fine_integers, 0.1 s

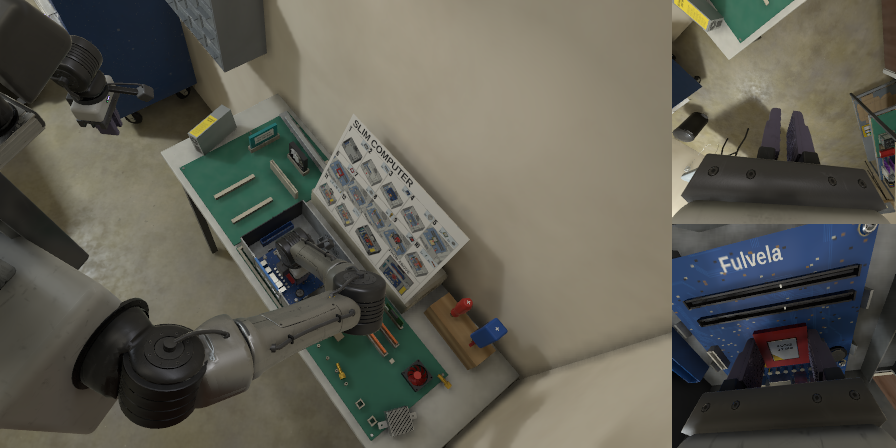R 434 -196 25, -1 0 -100, -41 -91 0, 53. L 390 231 434, 0 0 -100, -91 -41 0, 12. Base. Camera 47 -431 1254, 42 15 -90, 48 -88 8
43380,-19627,2479,30683,-6633,-75,5326,39005,23078,43372,26344,-17048,26,1193,0,0,0

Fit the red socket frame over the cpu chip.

43396,-19618,2574,30693,-6622,-40,6826,39011,23072,43376,26355,-17019,31,1193,-13,8,-4
